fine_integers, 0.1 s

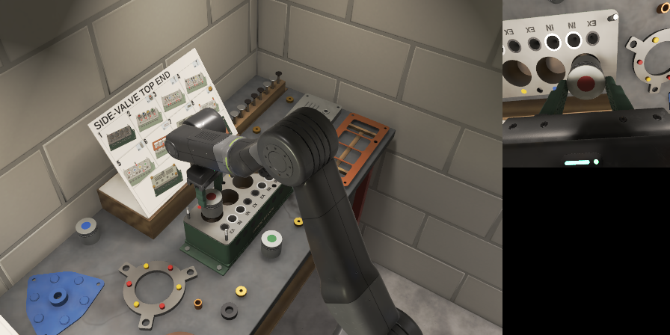R 583 -190 188, 0 1 -100, 6 100 1, 55. Base. Camera 67 485 1149, 35 -60 -71, -86 -51 0
58344,-18994,18844,-976,-31378,-103,5522,0,0,0

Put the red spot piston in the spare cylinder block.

58252,-19028,18605,-983,-31387,-88,4523,-1,-1,-1
